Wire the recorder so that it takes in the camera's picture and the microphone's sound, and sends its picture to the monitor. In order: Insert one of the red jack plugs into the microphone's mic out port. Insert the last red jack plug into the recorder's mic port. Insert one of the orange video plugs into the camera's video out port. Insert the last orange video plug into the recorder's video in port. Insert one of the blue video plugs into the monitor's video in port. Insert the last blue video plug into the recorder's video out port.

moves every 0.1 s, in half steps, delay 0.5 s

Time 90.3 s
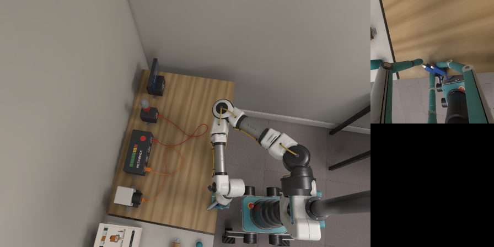C571 R522899271470593478575537555034t500467700i516510700m485510700e536819374

R486480499i477493492e502480509
R476478500m524494492e502476511
R464480502m523494492
R456482504i476495492m523493492
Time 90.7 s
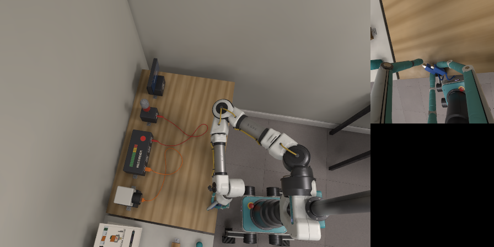C571 R522899271470593478575537555034t500467700i516510700m485510700e536819374

R459484504i476496492
R467488505i475496492
R480492502i475497492m524496492
Rm525498492
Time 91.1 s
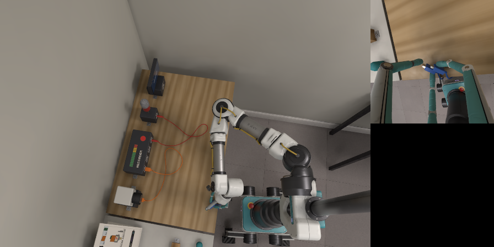C571 R519896271470593478575537555033t500467700i516508700m485509700e535816375

R499496498m526499492
Rm527501492
Ri476495492m528502491
Ri476494492m528502491
